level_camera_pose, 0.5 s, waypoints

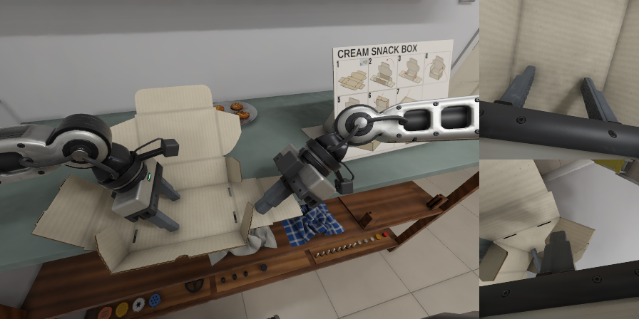R 44 304 204, -67 70 -24, 21 -14 -97, 0. L -144 345 223, 34 94 8, 21 0 -98, 65. Base. Camera 363, 0 67 75, 100 0 0
R511576301433570476521486403000 L464586306534594508521500402065 B500500500

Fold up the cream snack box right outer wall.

R523577304434573480520492402000 L464589306533594508521500402065
